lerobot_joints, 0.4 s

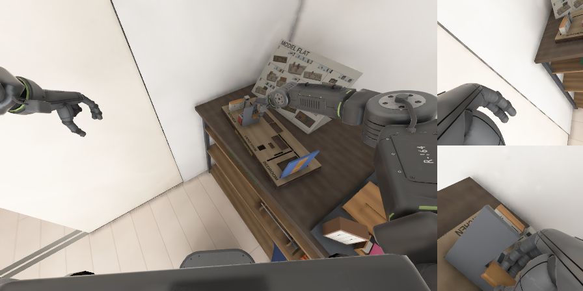R joints 89 35 -115 64 93 -27 12, 689 -215 84, 5 2 -100, 93 36 6, 15, tips 13 25 104, 20 52 105, 5 52 105, -8 36 47, -18 35 43. L joints 125 85 -108 127 83 -71 35, 442 310 293, 0 0 -100, -99 17 0, 48, tips 12 -9 104, 20 -69 106, 5 -70 105, -8 -34 56, -18 -32 50. Torso joints 701. Base. Camera 129 -4 584, 61 -4 -79, -6 -100 0
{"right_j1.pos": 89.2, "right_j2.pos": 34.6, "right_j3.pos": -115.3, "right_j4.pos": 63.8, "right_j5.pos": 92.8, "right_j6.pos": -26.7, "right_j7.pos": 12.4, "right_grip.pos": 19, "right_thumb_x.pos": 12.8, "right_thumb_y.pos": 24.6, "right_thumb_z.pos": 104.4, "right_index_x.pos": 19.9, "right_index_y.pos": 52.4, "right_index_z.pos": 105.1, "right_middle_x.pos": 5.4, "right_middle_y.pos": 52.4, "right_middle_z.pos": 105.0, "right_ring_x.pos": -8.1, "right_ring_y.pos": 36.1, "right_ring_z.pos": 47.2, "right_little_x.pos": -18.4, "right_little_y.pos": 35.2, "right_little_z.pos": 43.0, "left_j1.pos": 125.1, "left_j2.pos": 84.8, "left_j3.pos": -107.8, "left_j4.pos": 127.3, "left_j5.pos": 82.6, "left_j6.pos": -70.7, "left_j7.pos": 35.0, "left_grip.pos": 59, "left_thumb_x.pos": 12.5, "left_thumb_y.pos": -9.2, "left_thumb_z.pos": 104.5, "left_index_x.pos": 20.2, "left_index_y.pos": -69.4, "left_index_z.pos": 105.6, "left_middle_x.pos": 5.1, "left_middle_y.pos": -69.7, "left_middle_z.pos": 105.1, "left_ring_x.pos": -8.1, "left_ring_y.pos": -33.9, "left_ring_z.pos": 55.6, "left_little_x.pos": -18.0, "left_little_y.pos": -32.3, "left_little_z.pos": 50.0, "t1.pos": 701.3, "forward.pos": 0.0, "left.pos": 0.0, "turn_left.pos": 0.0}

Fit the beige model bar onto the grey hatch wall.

{"right_j1.pos": 89.2, "right_j2.pos": 34.5, "right_j3.pos": -115.3, "right_j4.pos": 63.7, "right_j5.pos": 92.7, "right_j6.pos": -26.7, "right_j7.pos": 12.5, "right_grip.pos": 25, "right_thumb_x.pos": 13.2, "right_thumb_y.pos": 21.8, "right_thumb_z.pos": 104.7, "right_index_x.pos": 20.2, "right_index_y.pos": 55.4, "right_index_z.pos": 105.5, "right_middle_x.pos": 5.5, "right_middle_y.pos": 55.3, "right_middle_z.pos": 105.3, "right_ring_x.pos": -8.2, "right_ring_y.pos": 35.4, "right_ring_z.pos": 46.9, "right_little_x.pos": -18.1, "right_little_y.pos": 35.2, "right_little_z.pos": 43.1, "left_j1.pos": 125.0, "left_j2.pos": 84.8, "left_j3.pos": -107.8, "left_j4.pos": 127.3, "left_j5.pos": 82.6, "left_j6.pos": -70.7, "left_j7.pos": 35.0, "left_grip.pos": 60, "left_thumb_x.pos": 12.5, "left_thumb_y.pos": -9.1, "left_thumb_z.pos": 104.5, "left_index_x.pos": 19.5, "left_index_y.pos": -69.1, "left_index_z.pos": 105.5, "left_middle_x.pos": 4.9, "left_middle_y.pos": -69.5, "left_middle_z.pos": 105.2, "left_ring_x.pos": -8.2, "left_ring_y.pos": -33.9, "left_ring_z.pos": 55.7, "left_little_x.pos": -17.7, "left_little_y.pos": -32.4, "left_little_z.pos": 49.3, "t1.pos": 701.3, "forward.pos": -0.1, "left.pos": 0.0, "turn_left.pos": 0.0}
